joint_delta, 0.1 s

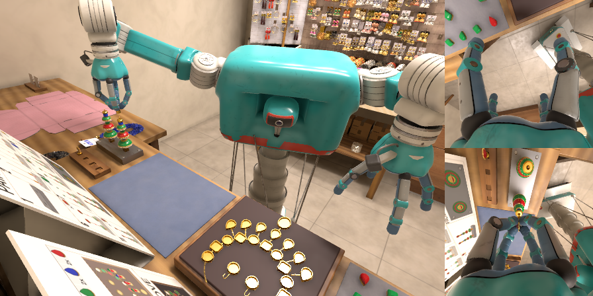R joints 72 105 -41 115 116 -103 -84, 348 -433 162, 1 1 -100, -49 87 0, 6, tips 0 -10 123, 9 0 123, 0 10 123, -10 0 123. L joints 92 55 -59 94 -80 105 -28, 485 202 120, -1 0 -100, 0 -100 0, 126, tips 0 73 123, 73 0 123, 0 -73 123, -73 0 123. Torso joints 313. Base. Camera 893 -3 431, -83 -20 -53, -25 97 3

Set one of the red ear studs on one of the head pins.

R493502497505497511499494t500509495i487499492m500488493r512500493 B500500500
